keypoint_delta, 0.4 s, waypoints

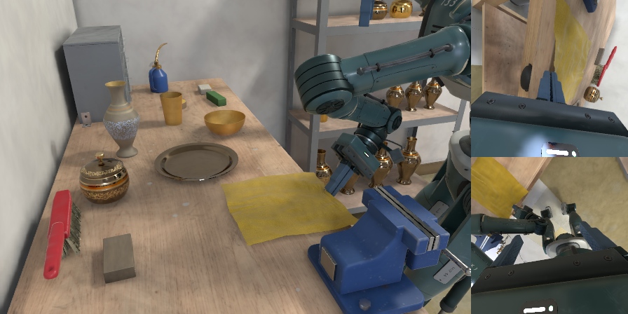R 293 104 909, 0 100 0, 36 0 93, 110. L 206 450 738, -63 64 -44, -65 -74 -16, 2. Camera 466, -1 44 90, 100 2 0

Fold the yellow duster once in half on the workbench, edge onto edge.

R500500500 L484486496525527506523517505
